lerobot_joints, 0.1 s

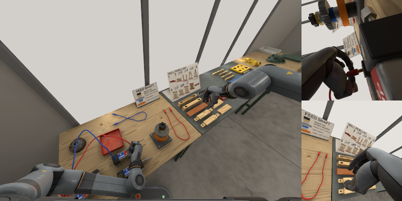R joints 14 102 -14 117 -100 52 -145, 502 -308 351, 0 0 -100, 100 0 0, 27, tips 17 25 124, 25 68 124, 6 69 125, -15 69 121. L joints 22 38 -99 97 -54 -96 58, 382 131 77, 62 69 -39, -78 60 -19, 3, tips 18 -32 107, 25 -57 108, 6 -45 64, -14 -43 57. Torso joints 792. Base. Camera 131 0 749, 70 0 -71, 0 -100 0
{"right_j1.pos": 14.3, "right_j2.pos": 101.8, "right_j3.pos": -14.4, "right_j4.pos": 116.7, "right_j5.pos": -100.2, "right_j6.pos": 52.4, "right_j7.pos": -144.6, "right_grip.pos": 29, "right_thumb_x.pos": 16.8, "right_thumb_y.pos": 24.7, "right_thumb_z.pos": 123.8, "right_index_x.pos": 25.5, "right_index_y.pos": 68.4, "right_index_z.pos": 124.4, "right_middle_x.pos": 5.6, "right_middle_y.pos": 68.7, "right_middle_z.pos": 124.8, "right_ring_x.pos": -14.6, "right_ring_y.pos": 69.1, "right_ring_z.pos": 121.2, "left_j1.pos": 21.7, "left_j2.pos": 37.9, "left_j3.pos": -99.1, "left_j4.pos": 97.1, "left_j5.pos": -54.4, "left_j6.pos": -96.3, "left_j7.pos": 58.4, "left_grip.pos": 3, "left_thumb_x.pos": 17.6, "left_thumb_y.pos": -31.6, "left_thumb_z.pos": 107.0, "left_index_x.pos": 24.9, "left_index_y.pos": -56.9, "left_index_z.pos": 108.4, "left_middle_x.pos": 5.6, "left_middle_y.pos": -45.1, "left_middle_z.pos": 63.6, "left_ring_x.pos": -13.5, "left_ring_y.pos": -42.7, "left_ring_z.pos": 56.7, "t1.pos": 792.1, "forward.pos": 0.0, "left.pos": 0.0, "turn_left.pos": 0.0}

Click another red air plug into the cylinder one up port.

{"right_j1.pos": 14.3, "right_j2.pos": 101.8, "right_j3.pos": -14.4, "right_j4.pos": 116.7, "right_j5.pos": -100.2, "right_j6.pos": 52.4, "right_j7.pos": -144.6, "right_grip.pos": 29, "right_thumb_x.pos": 17.1, "right_thumb_y.pos": 24.7, "right_thumb_z.pos": 123.1, "right_index_x.pos": 25.3, "right_index_y.pos": 68.6, "right_index_z.pos": 124.4, "right_middle_x.pos": 5.6, "right_middle_y.pos": 68.7, "right_middle_z.pos": 125.0, "right_ring_x.pos": -14.9, "right_ring_y.pos": 69.4, "right_ring_z.pos": 121.2, "left_j1.pos": 21.4, "left_j2.pos": 37.6, "left_j3.pos": -99.3, "left_j4.pos": 96.8, "left_j5.pos": -54.7, "left_j6.pos": -96.5, "left_j7.pos": 58.5, "left_grip.pos": 0, "left_thumb_x.pos": 19.6, "left_thumb_y.pos": -37.7, "left_thumb_z.pos": 104.0, "left_index_x.pos": 24.9, "left_index_y.pos": -50.9, "left_index_z.pos": 105.3, "left_middle_x.pos": 5.6, "left_middle_y.pos": -45.1, "left_middle_z.pos": 63.7, "left_ring_x.pos": -13.4, "left_ring_y.pos": -42.2, "left_ring_z.pos": 56.1, "t1.pos": 792.0, "forward.pos": 0.0, "left.pos": 0.0, "turn_left.pos": 0.0}
